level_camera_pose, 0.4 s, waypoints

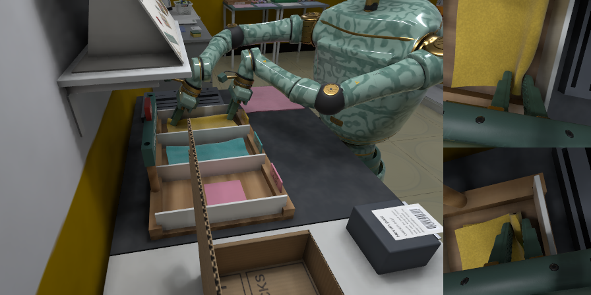R -176 481 870, -50 86 -9, -19 0 98, 16. L 25 480 907, -35 94 -6, -18 0 98, 18. Base. Camera 522, -1 57 82, 100 1 0
R456620468450586491481500598016 L506620477465594494482500598018 B500500500

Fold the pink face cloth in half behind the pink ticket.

R456619468450586491481500598019 L506619477
